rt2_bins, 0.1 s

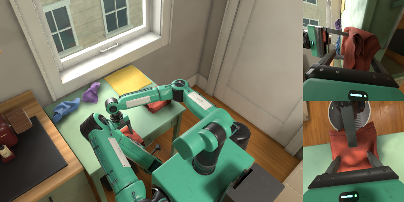R 542 22 784, -40 0 -91, -3 100 1, 85. L 483 28 765, 95 1 -30, -30 1 -95, 110. Base. Camera -129 398 1912, 51 -44 -74, -64 -77 1

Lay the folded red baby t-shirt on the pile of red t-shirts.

0 128 128 128 128 128 128 58 128 128 128 128 128 128 0 128 128 128
